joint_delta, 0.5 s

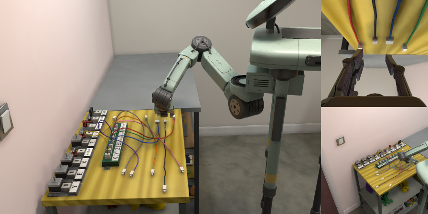R joints 48 119 -94 133 88 -114 -27, 606 -65 69, 22 -74 -64, 96 29 -1, 50. Torso joints 610. Base. Camera 155 1284 754, 30 -86 -42, -95 -31 -5

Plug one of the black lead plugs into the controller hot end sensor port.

R499493479502484509505469 B500500500
